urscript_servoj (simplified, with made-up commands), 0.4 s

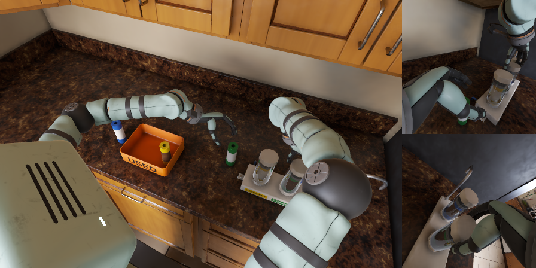R joints 125 44 -134 74 151 -112 175, 551 -308 173, 0 0 -100, -28 -96 0, 63, tips 12 2 104, 18 77 106, 3 77 105. L joints 79 43 -61 90 103 -43 64, 545 -67 186, -28 -71 -64, -93 37 0, 56, tips 12 -5 104, 18 -73 105, 3 -73 105. Torso joints 274. Base. Camera 78 -210 777, 57 29 -77, 46 -89 1
right: servoj([2.1834, 0.7733, -2.3312, 1.2880, 2.6279, -1.9509, 3.0554])
right: rq_move(57)
right: set_thumb([0.012, 0.002, 0.104])
right: set_index([0.018, 0.077, 0.106])
right: set_middle([0.003, 0.077, 0.105])
left: servoj([1.3852, 0.7467, -1.0637, 1.5628, 1.8004, -0.7512, 1.1228])
left: rq_move(79)
left: set_thumb([0.012, -0.005, 0.104])
left: set_index([0.018, -0.073, 0.105])
left: set_middle([0.003, -0.073, 0.105])
set_torso([0.274])
set_base([0.000, 0.000, 0.0000])

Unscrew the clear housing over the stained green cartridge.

right: servoj([2.1902, 0.7762, -2.3330, 1.3020, 2.6116, -1.9410, 3.0500])
right: rq_move(68)
right: set_thumb([0.012, 0.006, 0.104])
right: set_index([0.018, 0.075, 0.106])
right: set_middle([0.003, 0.073, 0.105])
left: rq_move(80)
set_base([0.000, 0.000, -0.0003])
